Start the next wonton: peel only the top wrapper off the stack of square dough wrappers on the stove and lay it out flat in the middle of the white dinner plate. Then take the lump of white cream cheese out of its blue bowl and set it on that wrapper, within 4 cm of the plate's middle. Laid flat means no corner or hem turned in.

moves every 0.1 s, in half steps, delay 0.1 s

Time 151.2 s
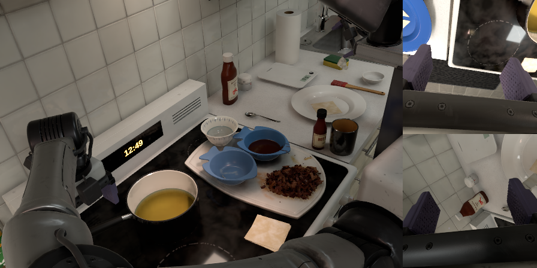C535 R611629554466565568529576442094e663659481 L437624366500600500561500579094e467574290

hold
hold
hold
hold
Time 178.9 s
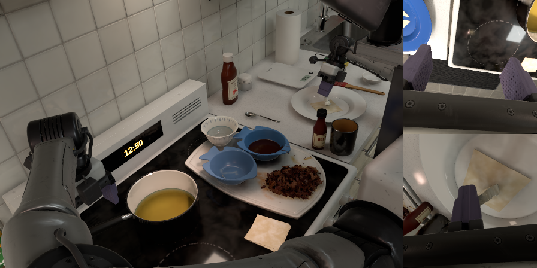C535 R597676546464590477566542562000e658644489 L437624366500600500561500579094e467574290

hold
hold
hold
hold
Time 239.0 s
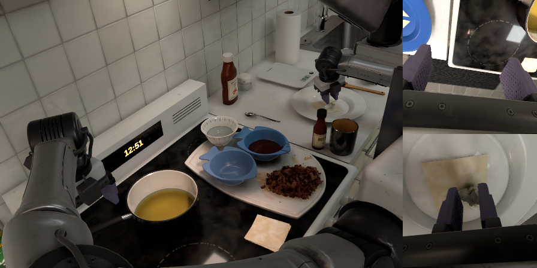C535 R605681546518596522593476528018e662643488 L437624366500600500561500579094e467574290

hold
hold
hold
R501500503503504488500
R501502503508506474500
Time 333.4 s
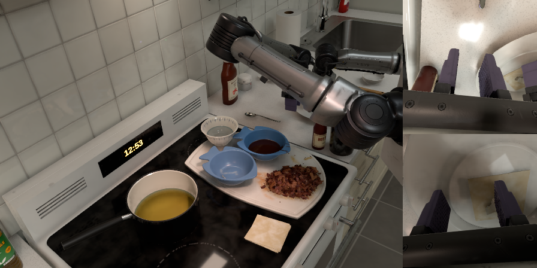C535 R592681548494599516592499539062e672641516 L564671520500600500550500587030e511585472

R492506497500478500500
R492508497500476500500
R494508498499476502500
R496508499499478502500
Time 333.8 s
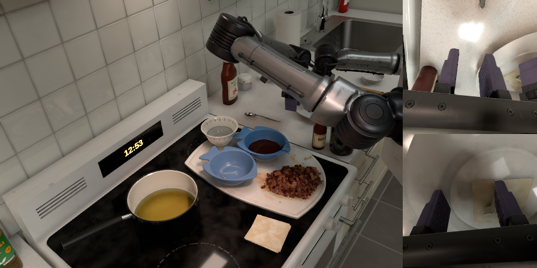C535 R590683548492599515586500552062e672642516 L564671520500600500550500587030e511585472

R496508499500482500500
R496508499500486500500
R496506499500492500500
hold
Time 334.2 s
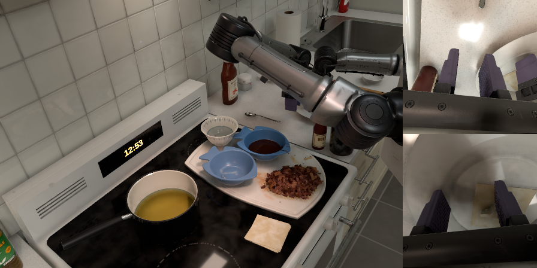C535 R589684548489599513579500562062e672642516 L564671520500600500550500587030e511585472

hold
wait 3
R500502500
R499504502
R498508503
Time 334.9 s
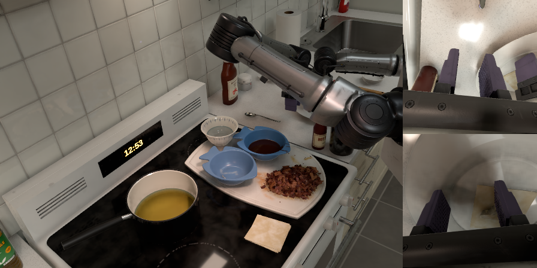C535 R589685548490599513578500562062e671642516 L564671520500600500550500587030e511585472

R498508503498500499500
R498510503497500498500
R499508502495500497500
R499508502495500497500
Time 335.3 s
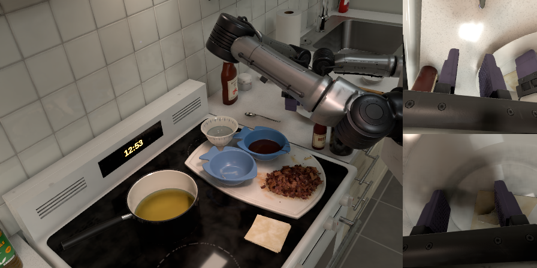C535 R589686549491599511578500562062e670642515 L564671520500600500550500587030e511585472

R499510502498500496500
R499510502498500496500
R500500500500500500500
hold
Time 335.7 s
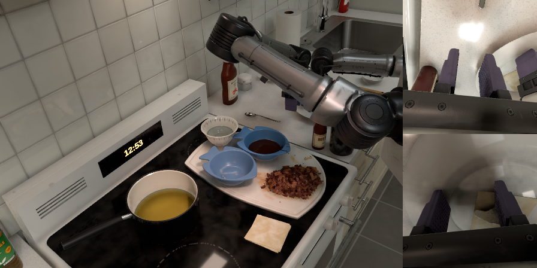C535 R589686549491599509578501563062e669642515 L564671520500600500550500587030e511585472

hold
hold
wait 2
R501498498504500501500
R501494496508500503500
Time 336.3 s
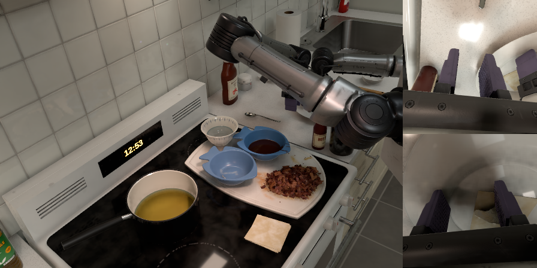C535 R589686549491599510578501562062e669642515 L564671520500600500550500587030e511585472

R502492497
R504492498503502502500
R504490498
R503490495502500501500
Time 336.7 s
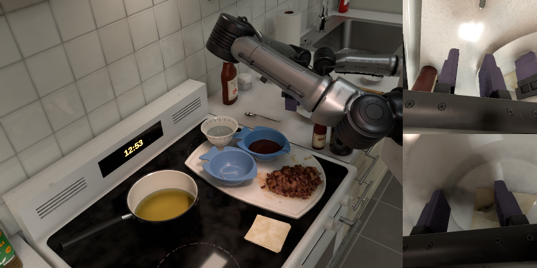C535 R589685548489598514579500562062e672642516 L564671520500600500550500587030e511585472

R505490493
R507488493
R510484490
R513484487
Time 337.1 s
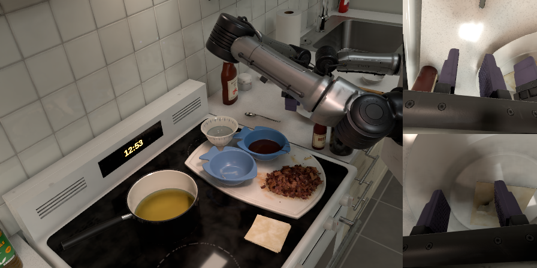C535 R590682547489598514578500562062e674641517 L564671520500600500550500587030e511585472

R515484486
R516484487
R516482487
R518484488
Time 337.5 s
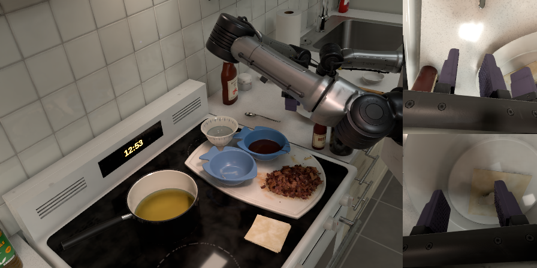C535 R593679544489598514578500562062e677641518 L564671520500600500550500587030e511585472

R519486486
R521490487
R522494489
R524496490
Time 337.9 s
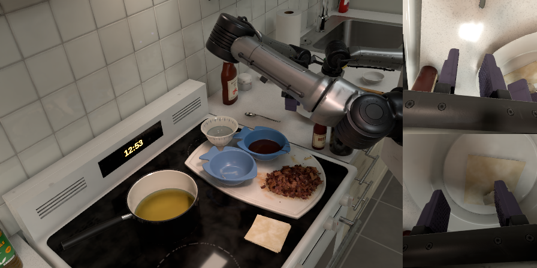C535 R597676541489598514578500562062e683640519 L564671520500600500550500587030e511585472

R523500491
R519500494
R512500496
hold
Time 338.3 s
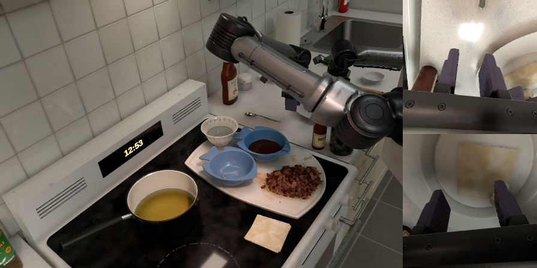C535 R602676539489598514578500562062e687641519 L564671520500600500550500587030e511585472

hold
hold
hold
hold
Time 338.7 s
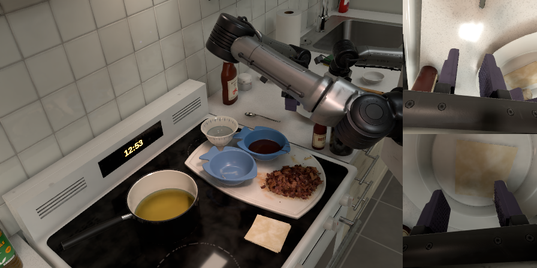C535 R602676539489598514578500562062e687641519 L564671520500600500550500587030e511585472

hold
hold
hold
hold
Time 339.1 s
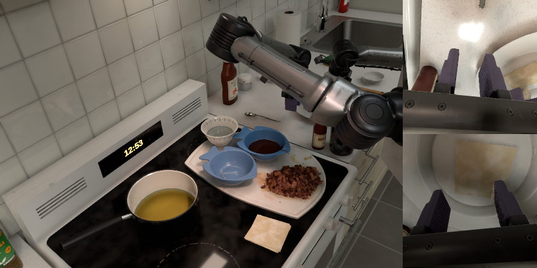C535 R602676539489598514578500562062e687641519 L564671520500600500550500587030e511585472

hold
hold
hold
hold
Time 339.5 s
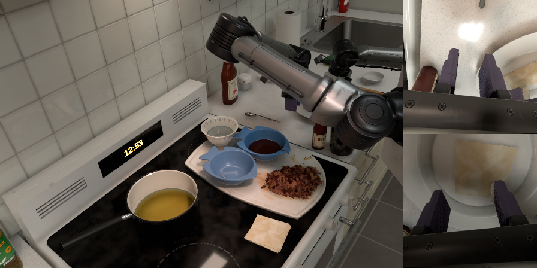C535 R602676539489598514578500562062e687641519 L564671520500600500550500587030e511585472

hold
hold
hold
R491502499
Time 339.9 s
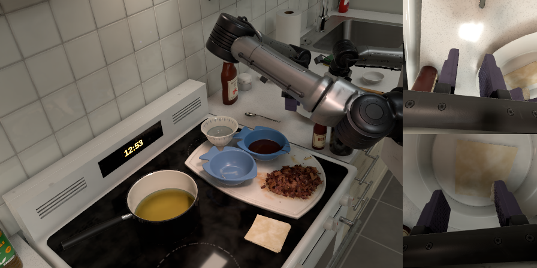C535 R602676539489598514578500562062e687641519 L564671520500600500550500587030e511585472

R485502497
R482502495
R483502496
R483502496
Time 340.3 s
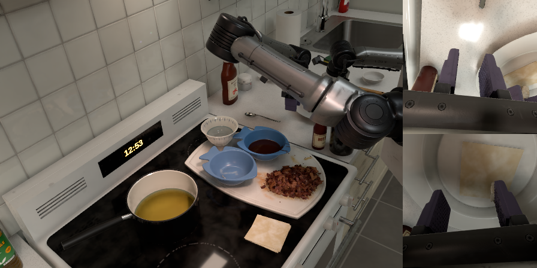C535 R599676539489598514578500562062e684641519 L564671520500600500550500587030e511585472

R482502495
R482502495
R485506497
R487510498
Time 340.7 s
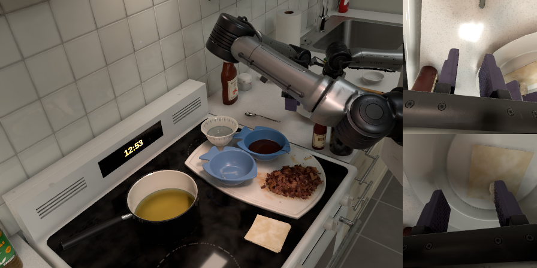C535 R596677538489598514578500562062e680641518 L564671520500600500550500587030e511585472

R489512498
hold
hold
hold
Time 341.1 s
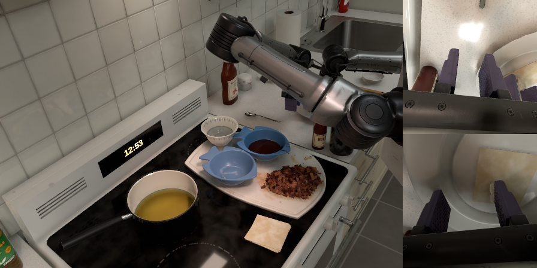C535 R594679537489598514578500562062e679641518 L564671520500600500550500587030e511585472

hold
hold
R502504504500502500500
R504506508500506500500
R505506511500508500500
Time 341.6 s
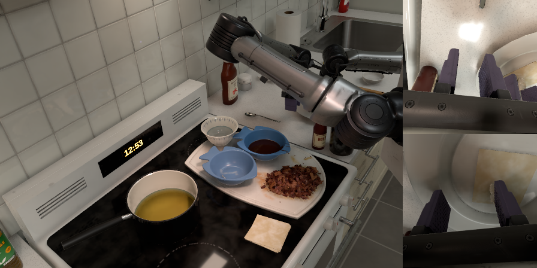C535 R594679538489598514579500561062e679642518 L564671520500600500550500587030e511585472

R508502510500510500500
R509500508500510500500
R512500508500510500500
R510500507500512500500
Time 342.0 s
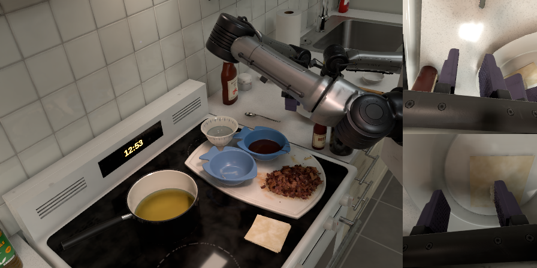C535 R596679540490598515584500555062e680642518 L564671520500600500550500587030e511585472

R511500505500512500500
R512500503500512500500
R515500503500512500500
R514500500500514500500
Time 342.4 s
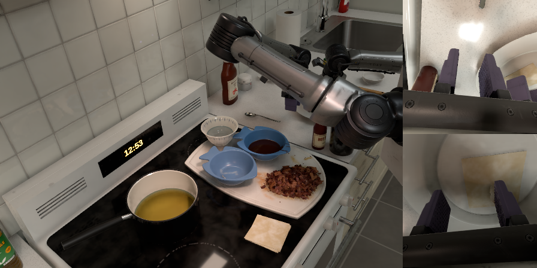C535 R599679541492598516588500547062e682642518 L564671520500600500550500587030e511585472

R513500499500514500500
R507500500500510500500
hold
R500500500
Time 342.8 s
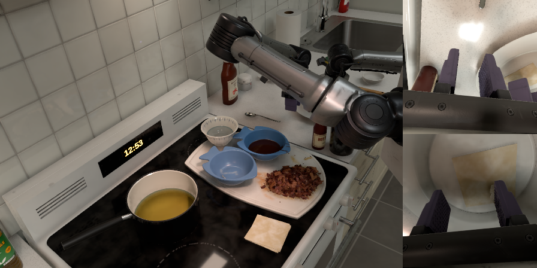C535 R600679541493598516591500541062e684643518 L564671520500600500550500587030e511585472

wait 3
R500502500
R500506500
hold
hold
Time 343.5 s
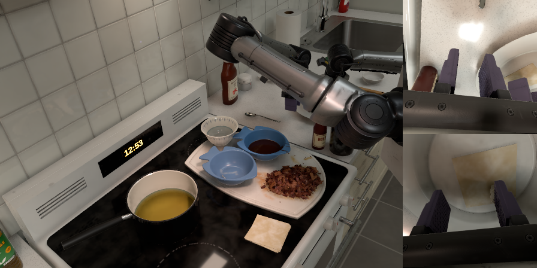C535 R600680541493598516591500541062e684643518 L564671520500600500550500587030e511585472

R499500502
R494500505
R491500506
R488500507
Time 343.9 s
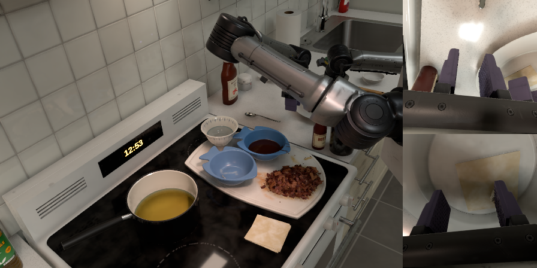C535 R600680542493598516591500541062e682643518 L564671520500600500550500587030e511585472

R490500508
R490500508
R494500505
hold
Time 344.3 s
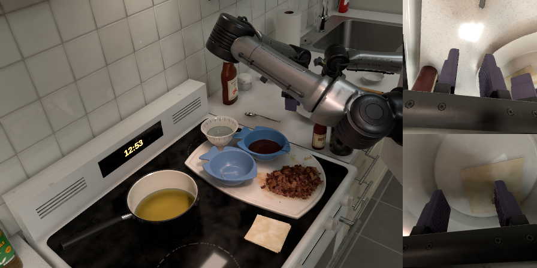C535 R598680543493598516591500541062e680642518 L564671520500600500550500587030e511585472

R500500500
hold
hold
hold
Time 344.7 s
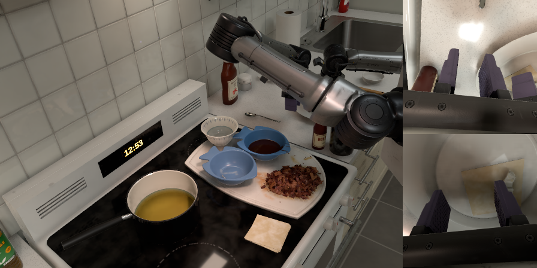C535 R597680543493598516591500541062e680642518 L564671520500600500550500587030e511585472

hold
hold
hold
R500500500497498498500
R499502497484492491500
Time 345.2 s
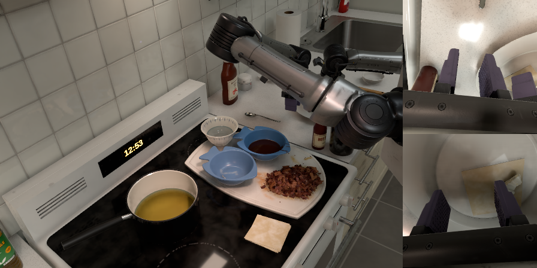C535 R597680543493599516591500542062e680642518 L564671520500600500550500587030e511585472

R498504496473488486500
R499506494468486483500
R501504496468486483500
R502504494469486481500
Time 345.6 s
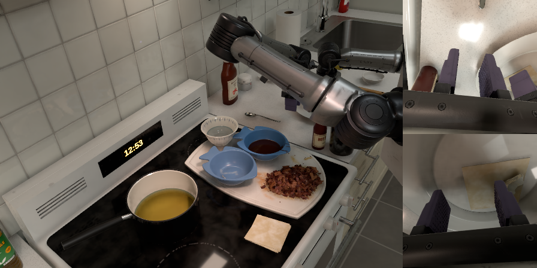C535 R597681542504600495587500550062e672640517 L564671520500600500550500587030e511585472

R502506494469488481500
R500506493469488479500e439476483
R501504496474490482500e442468485
R501502498485494490500
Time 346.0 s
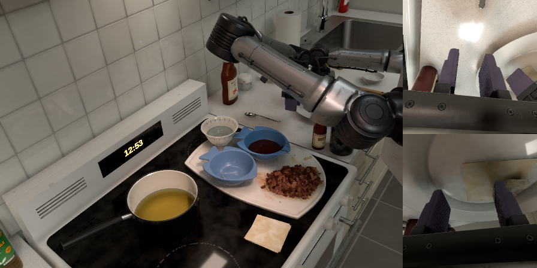C535 R598682541518595474582500557062e661636514 L564671520500600500550500587030e511584472

R502504501
R503506499e498494503
R500506500
hold
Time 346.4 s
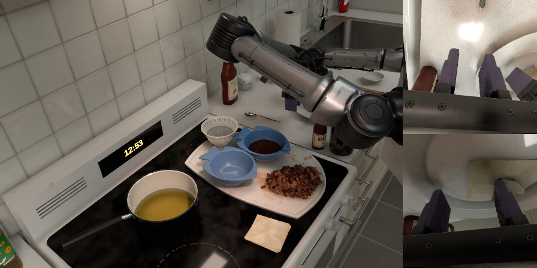C535 R598683541520594473581500558062e659634513 L564671520500600500550500587030e511585472

hold
hold
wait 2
R501496503508500506500
R502492508517500511500
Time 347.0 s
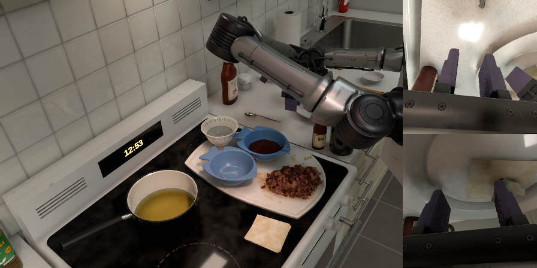C535 R598683541519595474581500558062e661634514 L564671520500600500550500587030e511584472

R502490511520500514500
R502490511519500515500
R500490507519500515500
R501490506520500514500
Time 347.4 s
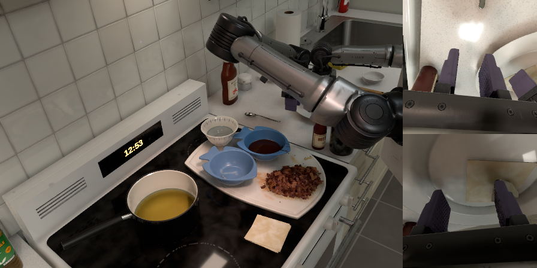C535 R598681543510599486581500558062e667634516 L564671520500600500550500587030e511585472

R499490504520500514500
R501488503521500515500
R501488503520500516500
R502490501519500515500
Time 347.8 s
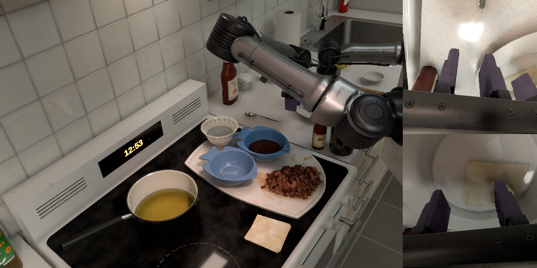C535 R598679544500600501581499558062e675633519 L564671520500600500550500587030e511585472

R500490500520502514500
R499490497520502514500
R499490497520502514500
R499492497520502514500
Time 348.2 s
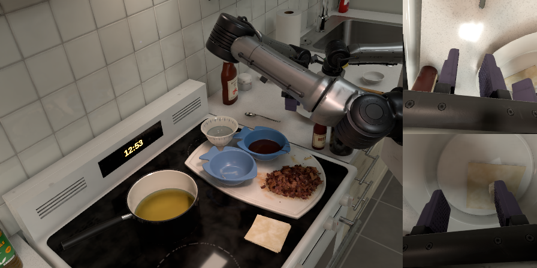C535 R598677544489598517582500557062e684633520 L564671520500600500550500587030e511585472

R499494494520502514500
R499496494520502514500
R500498493520500514500
R500496493520500514500
